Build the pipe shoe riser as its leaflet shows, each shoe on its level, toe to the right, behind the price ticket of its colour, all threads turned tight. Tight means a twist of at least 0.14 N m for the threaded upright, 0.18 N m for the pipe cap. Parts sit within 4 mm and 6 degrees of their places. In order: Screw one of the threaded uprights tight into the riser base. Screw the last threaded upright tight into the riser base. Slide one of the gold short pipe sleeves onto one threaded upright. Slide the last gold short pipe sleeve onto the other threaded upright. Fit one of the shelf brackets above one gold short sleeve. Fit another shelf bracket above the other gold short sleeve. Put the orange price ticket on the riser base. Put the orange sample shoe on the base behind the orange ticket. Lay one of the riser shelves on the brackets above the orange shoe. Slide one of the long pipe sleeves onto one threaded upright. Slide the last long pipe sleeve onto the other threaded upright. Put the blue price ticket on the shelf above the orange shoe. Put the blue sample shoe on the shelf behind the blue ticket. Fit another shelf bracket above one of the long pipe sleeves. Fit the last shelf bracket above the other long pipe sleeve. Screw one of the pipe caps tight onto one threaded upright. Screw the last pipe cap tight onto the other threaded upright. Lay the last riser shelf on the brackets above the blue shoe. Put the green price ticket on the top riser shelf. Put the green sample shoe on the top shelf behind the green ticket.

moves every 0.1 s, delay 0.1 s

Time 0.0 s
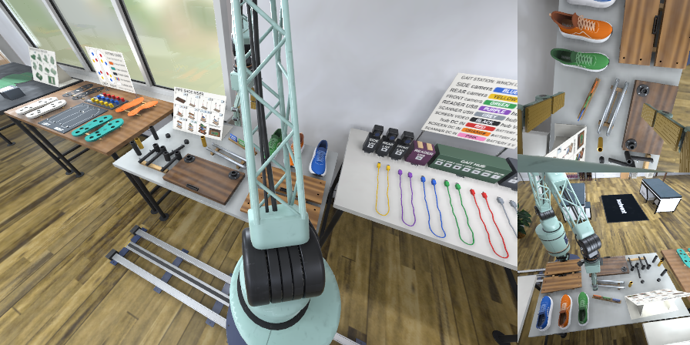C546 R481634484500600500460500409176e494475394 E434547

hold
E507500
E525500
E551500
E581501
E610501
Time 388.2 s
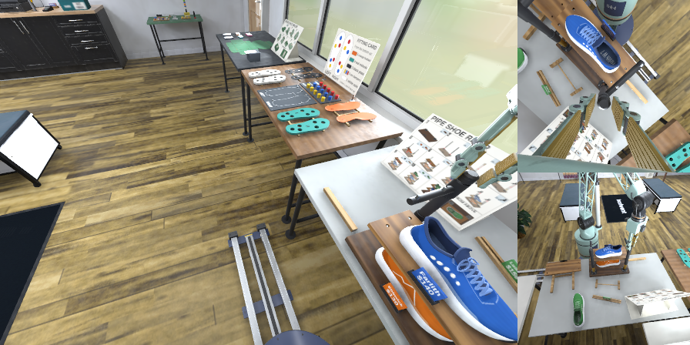C547 R631581329499600501412499548043e574437245 E537548

R500500500500458500500
R500500500500458500500
R500500500500458499500
R500500500501458500500
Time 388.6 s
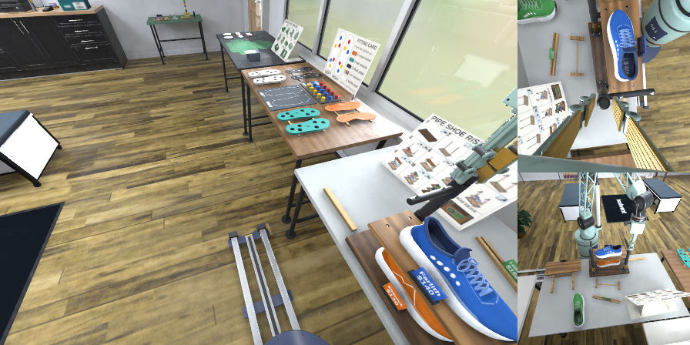C547 R631581329499600500401499488043e574437245 E537548

R500500500501458500500
R501500500500458500500
R500500500500458500500
R500500500500458500500
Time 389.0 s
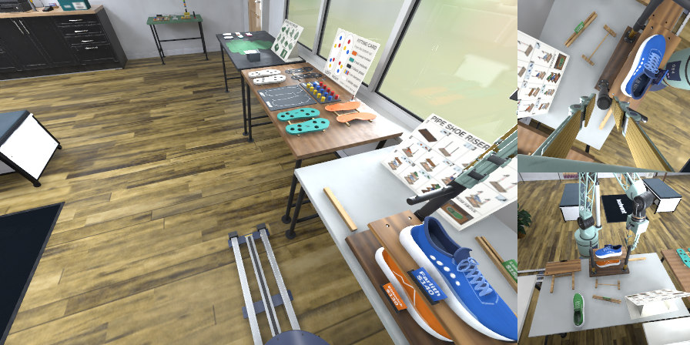C547 R631581329499600500427499432043e574437245 E537548

R500500500501458500500
R500500500501457500500
R500500500500458499500
R500500500500458499500
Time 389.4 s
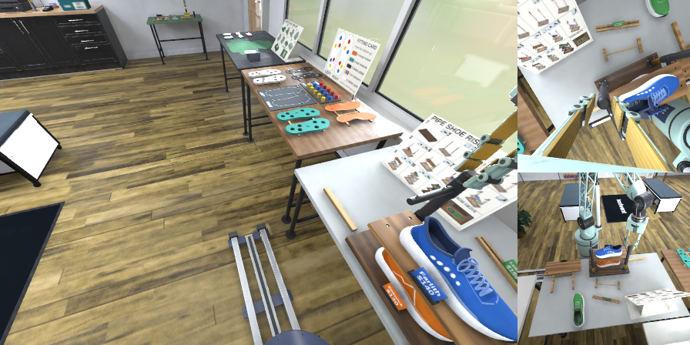C547 R631581329499600500480500402043e574437245 E537548

R500500500500458500500
R500500500500458500500
R500500500500458500500
R500500500500464500500
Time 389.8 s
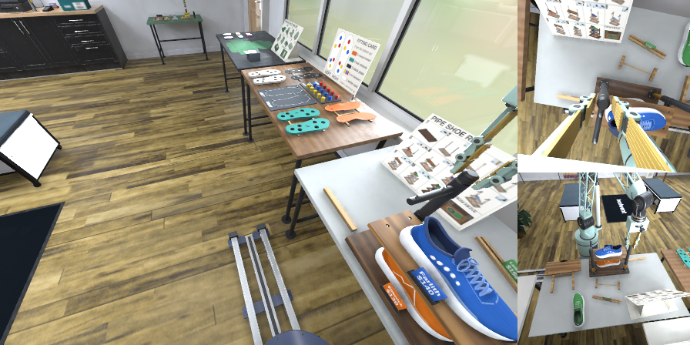C547 R631581329500600500542500409043e574437245 E537548

R500500500500480500500
hold
hold
R500500500501501500460
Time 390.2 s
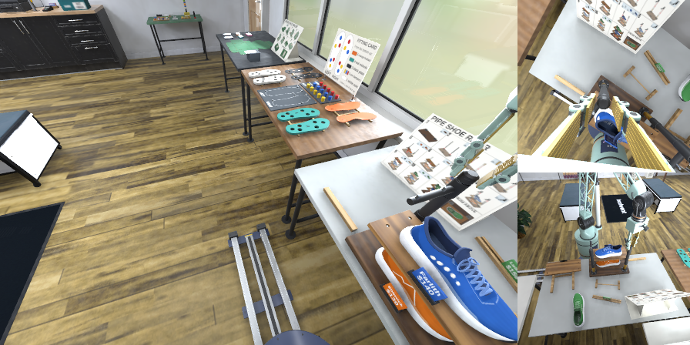C547 R631581329500600500569500428043e574437245 E537548

R500500500500500500460
R500500500500500500460
R500500501500500500465
hold
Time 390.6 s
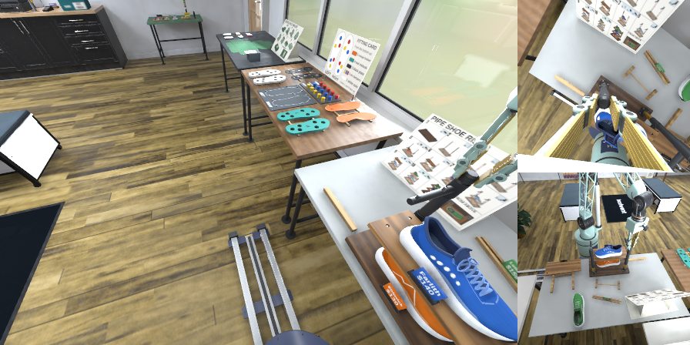C547 R631581329500600500569500428031e573437245 E537548

hold
R501500500500507500500
R501500500500523500500
R500500500500536500500
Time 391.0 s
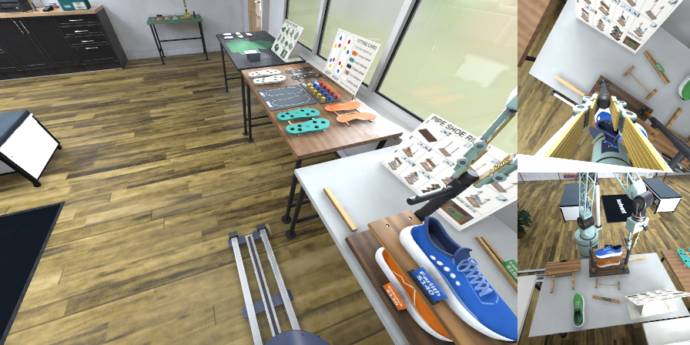C547 R631581329500600500567500425031e573437245 E537548

R500500500500542500500
R501500500500543500500
R501500500500543501500
R500500500500542500500
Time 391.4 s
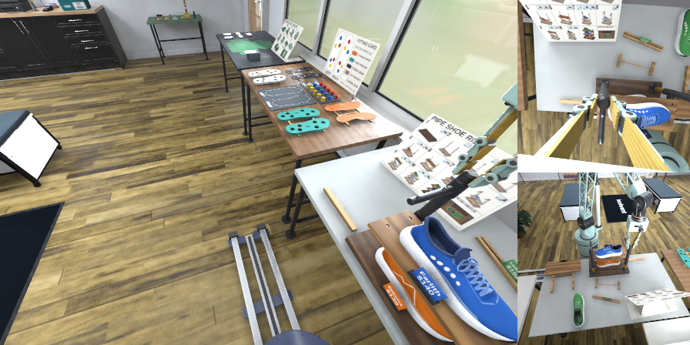C547 R631581329500600500515500401031e573437245 E537548

R500500500500542500500
R501500500500542500500
R501500500500542500500
R500500500500542500500
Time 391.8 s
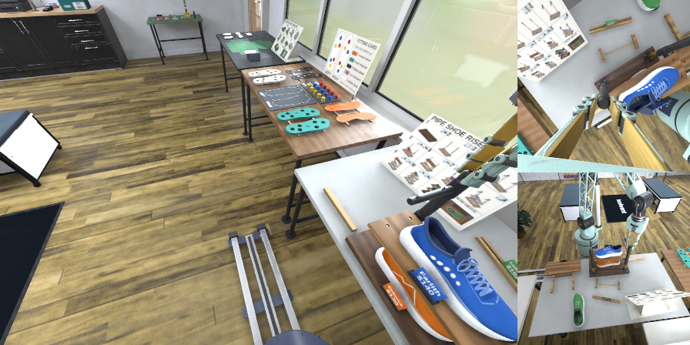C547 R631581329499600500454500411031e573437245 E537548

R500500499499542500500
R500500499499542500500
R500500499499542501500
R500500499500542501500
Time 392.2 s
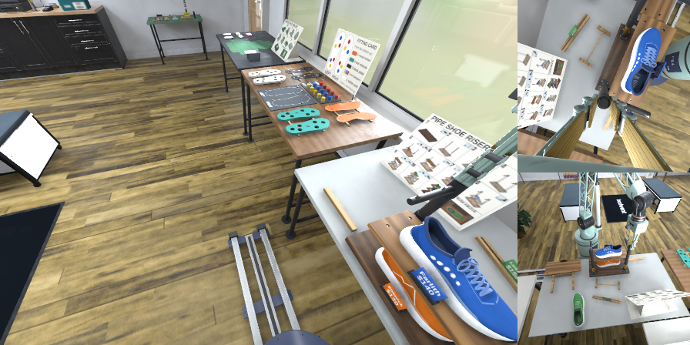C547 R631581329500600500411500454031e573437244 E537548

R500500499500543501500
R500500499499542501500
R500500499499542501500
R500500499500542501500
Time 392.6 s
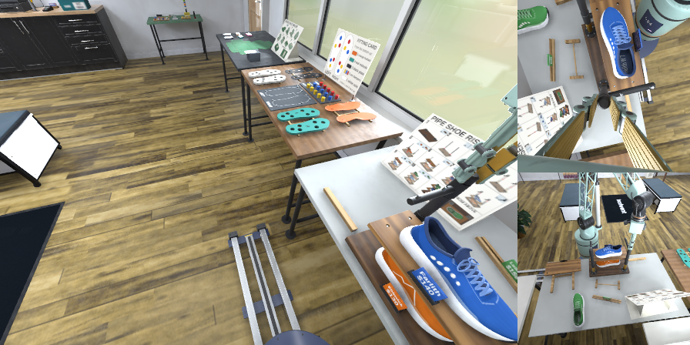C547 R631581329500600501401500515031e573437244 E537548

R500500499500542501500
R500500499500542501500
R499500499500543501500
R499500500500543501500
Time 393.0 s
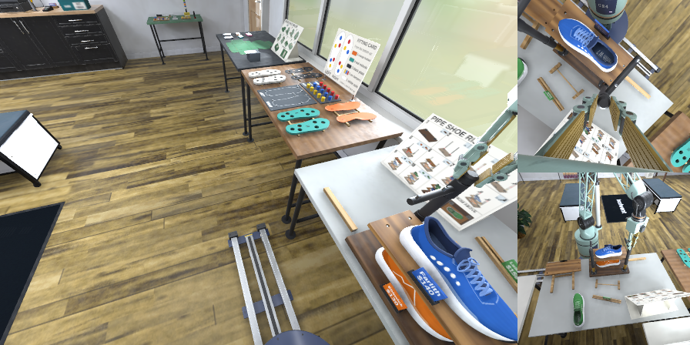C547 R631581329500600500429500570031e573437245 E537548

R499500500500542501500
R500500500500542501500
R500500499500542501500
R499500500500542501500
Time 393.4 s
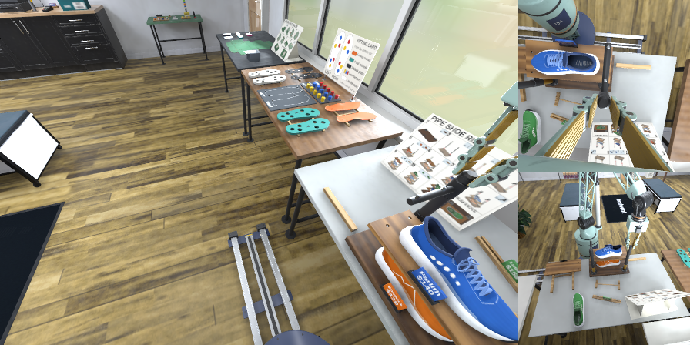C547 R631581329500600500483500599031e573437245 E537548

R499500500500542501500
R499500500500542501500
R500500500500542501500
R500500500500542501500
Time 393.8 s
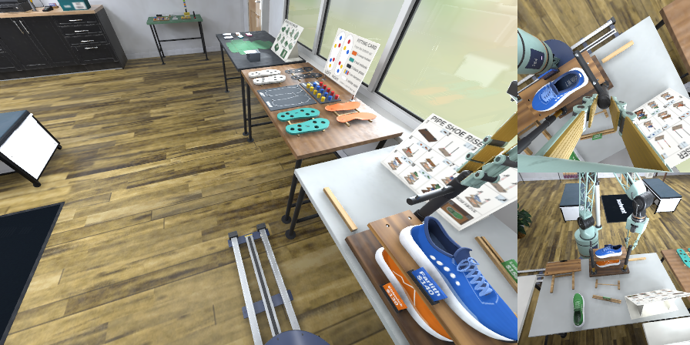C547 R631581329500600500544500590031e573437245 E537548

R499500500500542501500
R499500500500542501500
R500500500500543501500
R500500500500542501500
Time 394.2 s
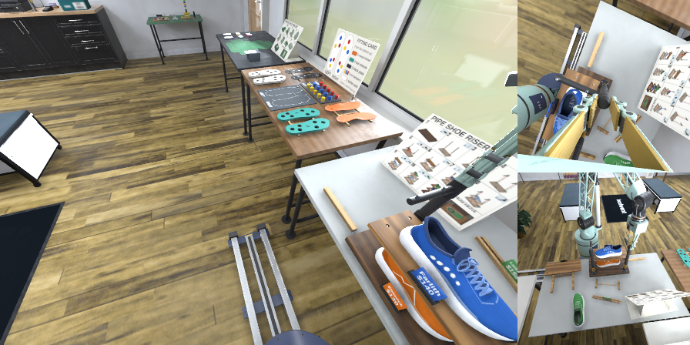C547 R631581329500600500588500547031e573437245 E537548

R500500501500542501500
R500500501500543501500
R500500501500541501500
R500500500500528501500
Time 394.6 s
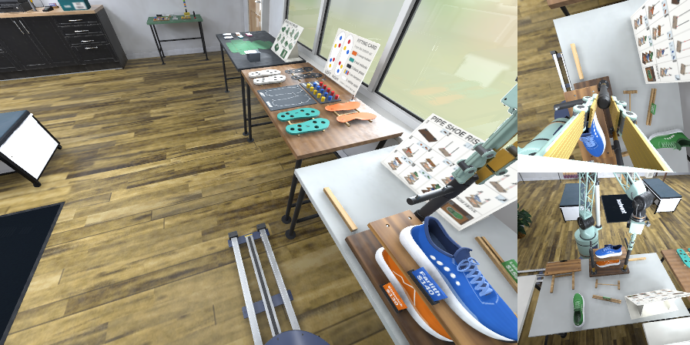C547 R631581329500600500599500486031e573437245 E537548

R500500500500512501500
hold
hold
R500500501500500501511
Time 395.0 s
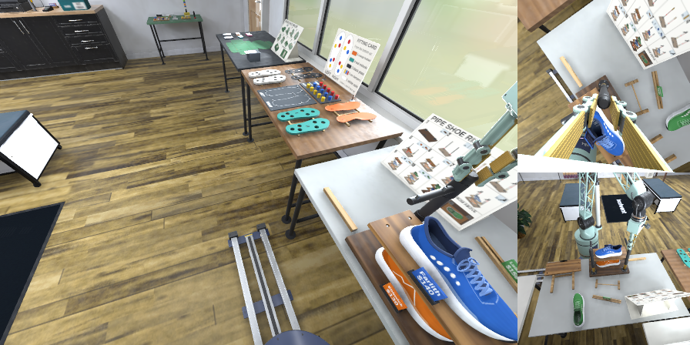C547 R631581329500600500592500461031e573437245 E537548

hold
hold
hold
R500500499500498500500
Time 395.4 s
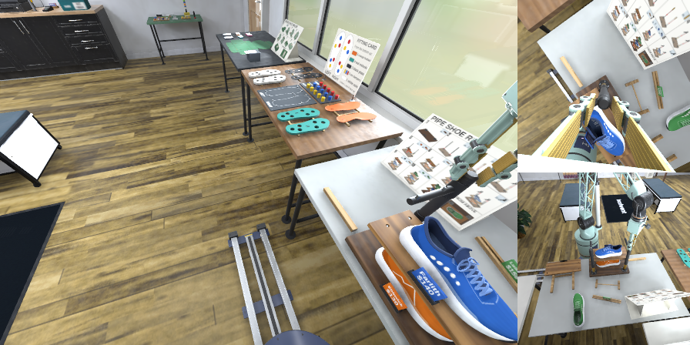C547 R631581329499600500592501461042e574437245 E537548

R500500499500486500500
R500500500500470500500
R500501501500460500500
R500500500500457500500
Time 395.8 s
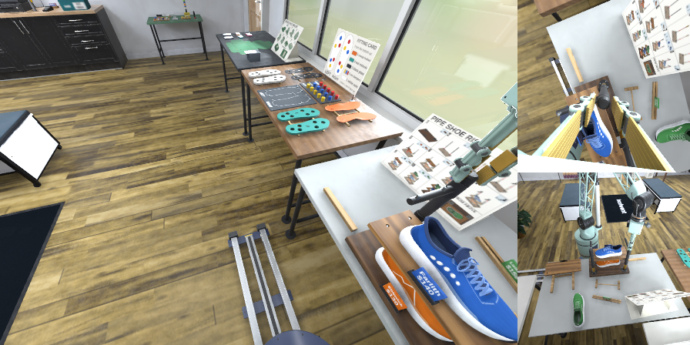C547 R631581329499600500599501490042e574437245 E537548

R500500500501458500500
R500500500501458500500
R500500500500458500500
R500500500500458500500
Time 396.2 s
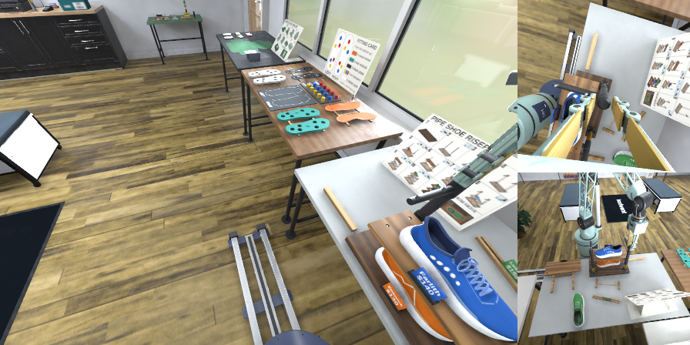C547 R631581329499600500587500550042e574437245 E537548

R500500500500458500500
R500500499500458500500
R500500500500458500500
R500500500500458500500
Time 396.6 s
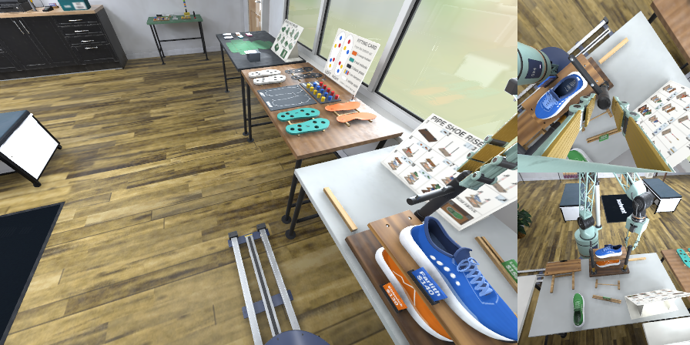C547 R631581329499600500541500591042e574437245 E537548

R500500500500458500500
R500500500500458500500
R500500500501458500500
R500500500501459500500
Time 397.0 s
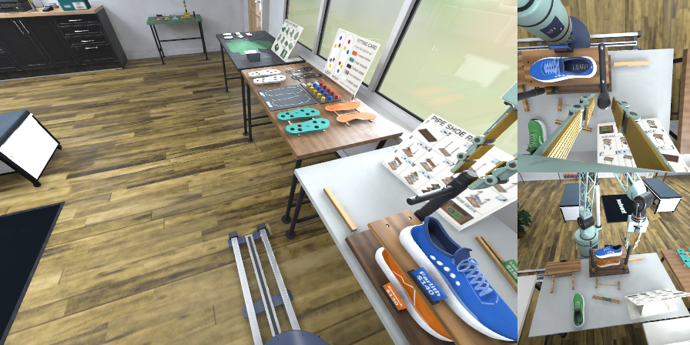C547 R631581329499600500480500598042e574437245 E537548

R500500500500458500500
R501500500500458500500
R501500500500458500500
R500500500500459500500
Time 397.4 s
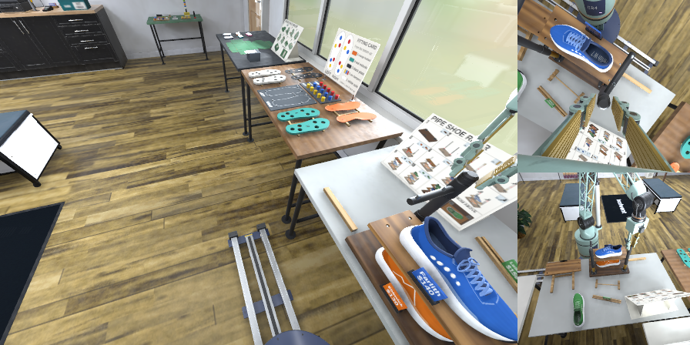C547 R631581329499600500427499568042e574437245 E537548

R500500500500458499500
R500500500500458499500
R500500500501458500500
R500500501500458500500
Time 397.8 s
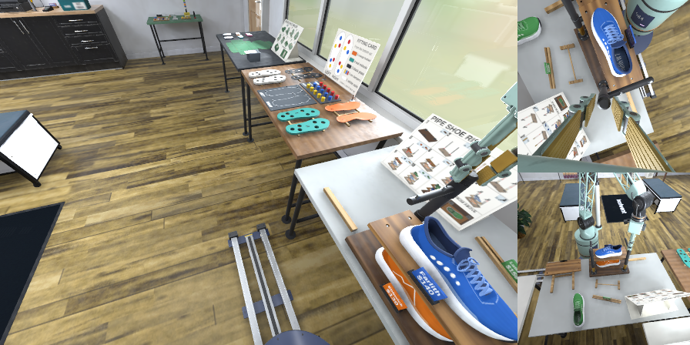C547 R631581329500600500401500513042e574437245 E537548

R500500500500458500500
R499500500500458500500
R500500499500459500500
R500500500500458500500
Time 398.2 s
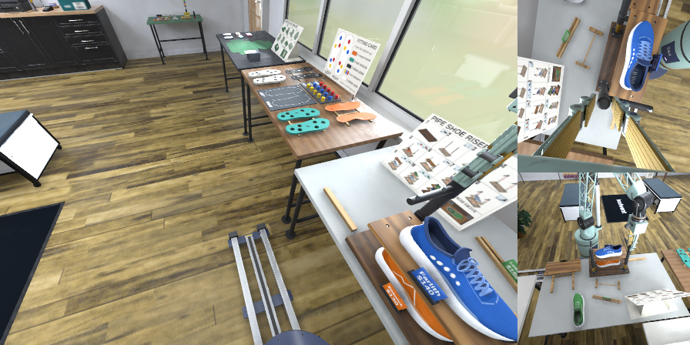C547 R631581329499600500412499453042e574437245 E537548

R500500500501458500500
R500500500501458500500
R500500500500458500500
R500500500500469500500
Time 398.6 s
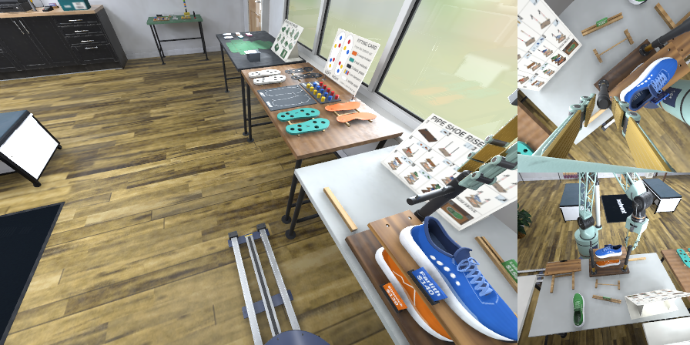C547 R631581329499600500456500410042e574437245 E537548

R500500500500486500500
hold
R501500500500500500460
R500501500500500500460
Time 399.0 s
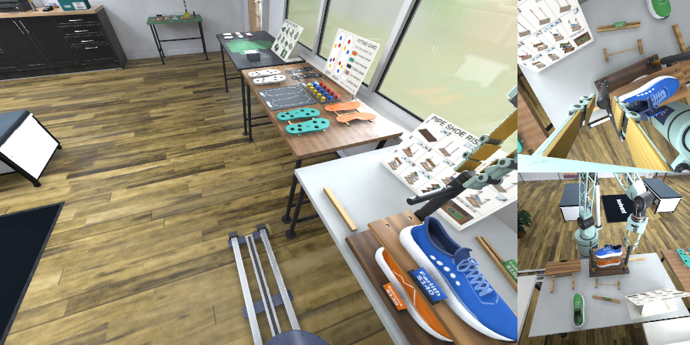C547 R631581329499600500475500403042e574437245 E537548

R500500500500500500460
R500500500500501500461
hold
hold
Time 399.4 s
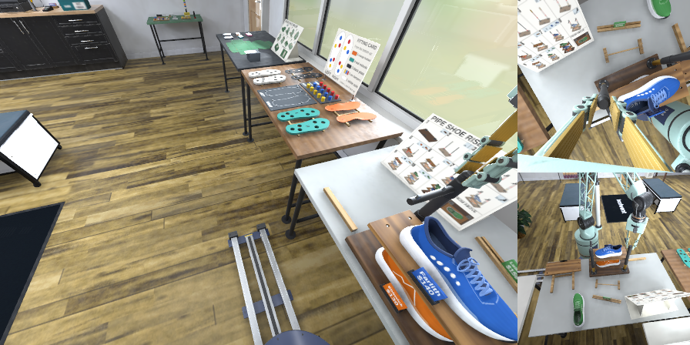C547 R631581329499600500475500403031e574437245 E537548

hold
R500500500500510500500
R500500500500527500500
R500500500500539500500
R500500500499542500500
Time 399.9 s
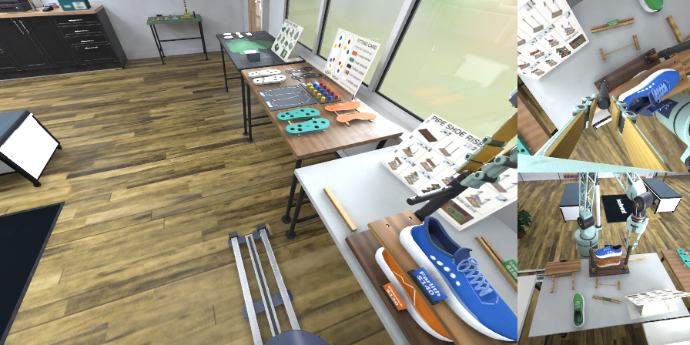C547 R631581329499600500458500409031e574437245 E537548

R500500500499542500500
R500500500499542500500
R500500500500542501500
R500500500500542501500
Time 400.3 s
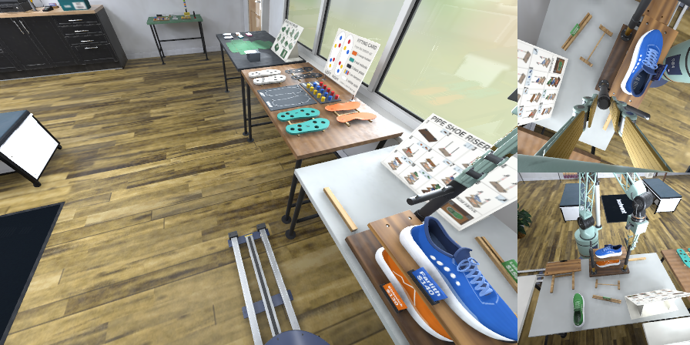C547 R631581329500600500413500451031e574437245 E537548

R500500500500542501500
R500500500499542501500
R500500500499542501500
R500500500499542501500
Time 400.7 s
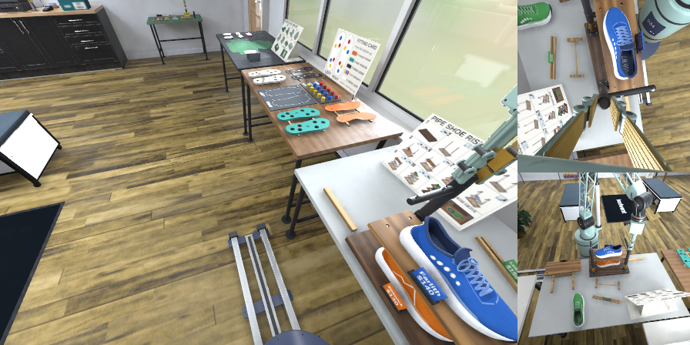C547 R631581329500600501401500511031e573437245 E537548

R500500500500542501500
R500500500500542501500
R500500500500542501500
R500500500500542501500
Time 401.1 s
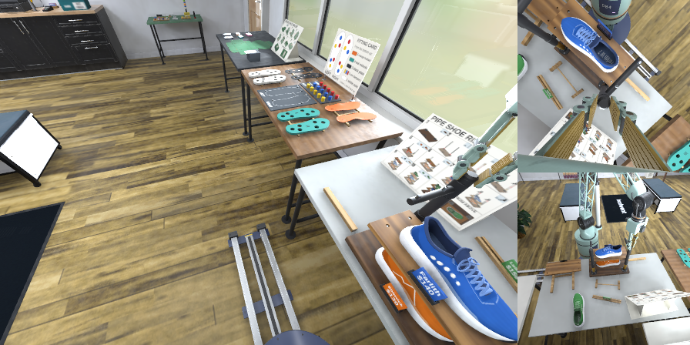C547 R631581329500600500425500567031e574437245 E537548

R500500500500542500500
R500500500500542500500
R500500500500542500500
R500500500500542500500
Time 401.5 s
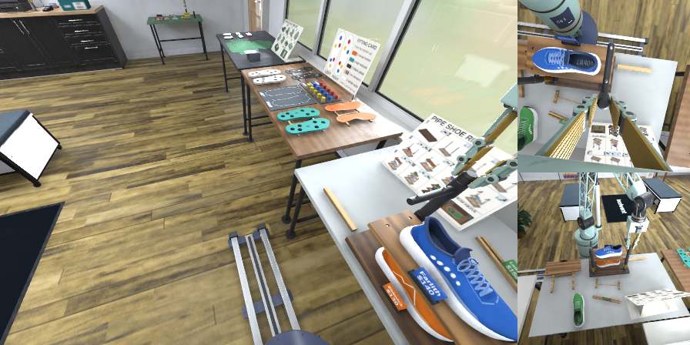C547 R631581329500600500478500598031e574437245 E537548

R500500500500542500500
R500500500500542500500
R500500500500542500500
R500500500500543500500
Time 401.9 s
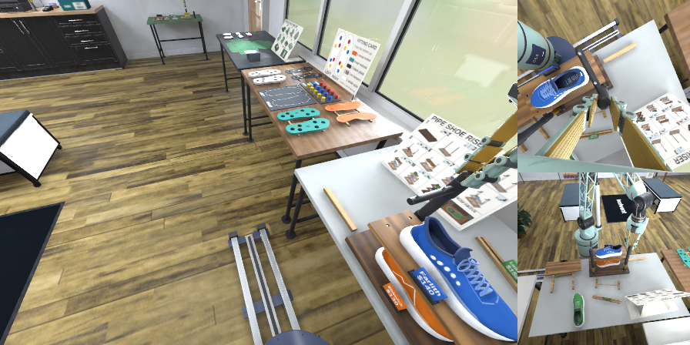C547 R631581329500600500538500592031e574437245 E537548

R500500500500543500500
R500500500500543500500
R500500500500543501500
R500500500500543501500
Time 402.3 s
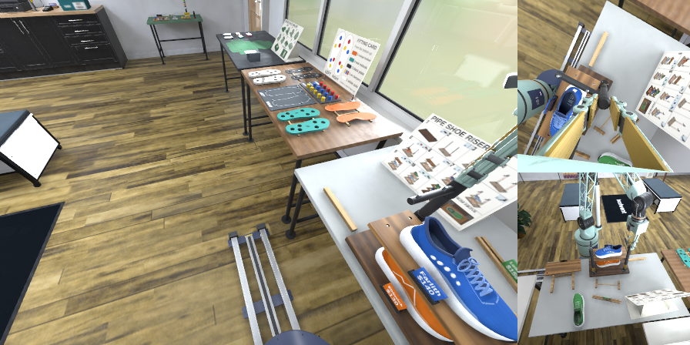C547 R631582329500600500585500553031e574437245 E537548

R500500500500543500500
R500500500499544500500
R500500499499545500500
R500500500500536500500
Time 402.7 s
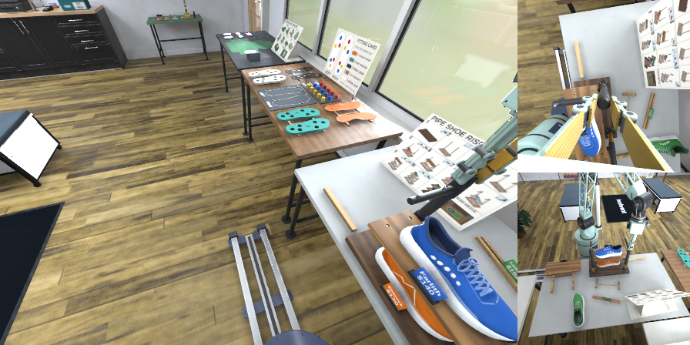C547 R631581329500600500600500495032e574437245 E537548

R500500500500519500500
hold
hold
R500500500500502500517
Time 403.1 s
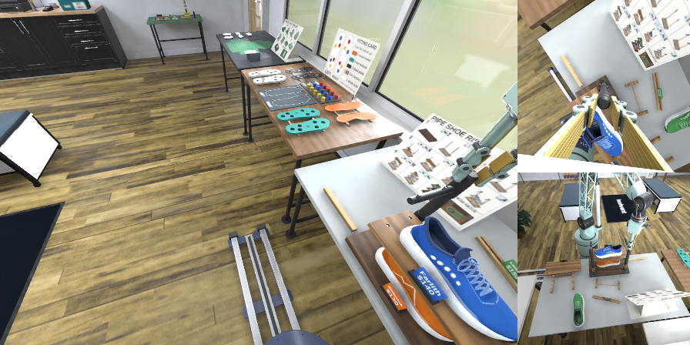C547 R631582329500600500593500464031e574437245 E537548

hold
hold
hold
hold
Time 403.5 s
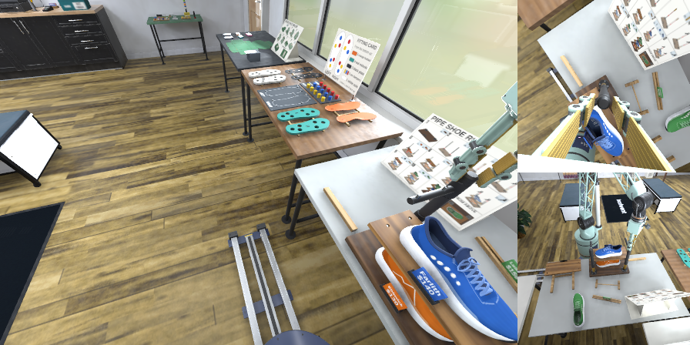C547 R631582329500600500593500463049e574437245 E537548

hold
R500488500
R500475499
R501466494501498500500
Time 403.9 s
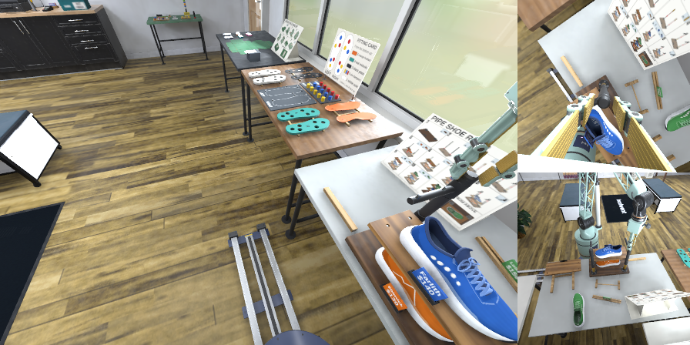C547 R631578329500600500593500463049e573437244 E537548

R505468488501495500500
R510483472502490500500
R514502458504485499500
R516512449505482499500
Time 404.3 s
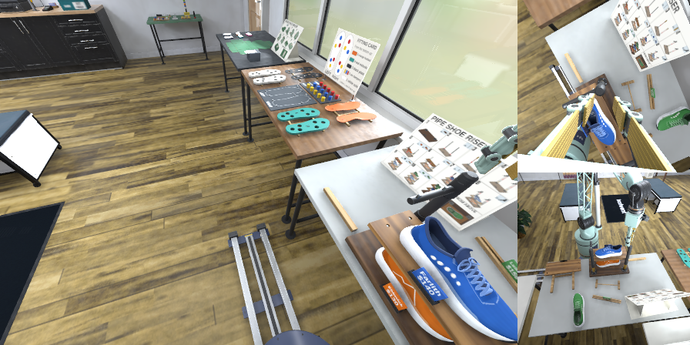C547 R634569321500600503596501473049e569434235 E537548

R516512448505481499540
R516513449504482499540
R516512449503483498540
R515511450502484498540
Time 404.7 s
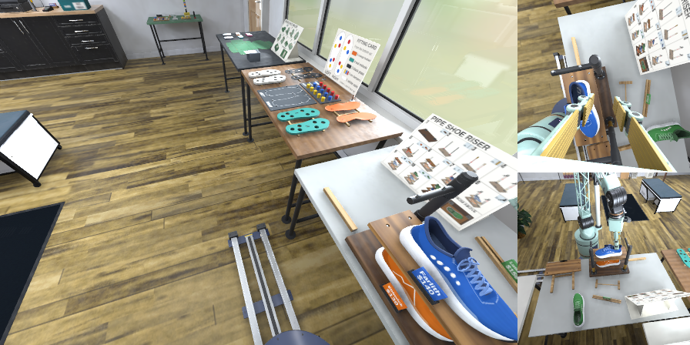C547 R640574300498599512600502499055e565432223 E537548

R514510450501486499540
R514510451501488499540
R513508451501489500540
R513507450500491500540
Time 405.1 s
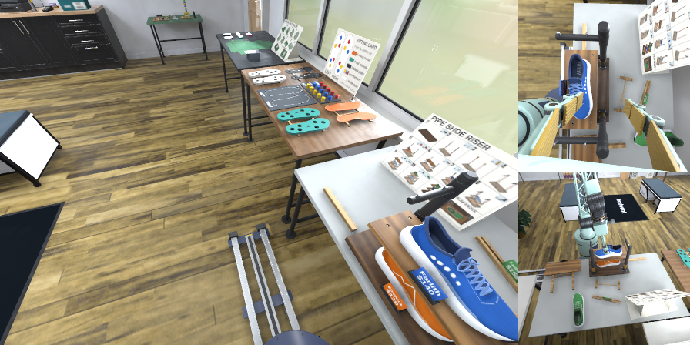C547 R647578280496598518598501520112e563432217 E537548

R513507450499493500540
R511506449499494499536
R510507448499495499500
R509511448498497500500
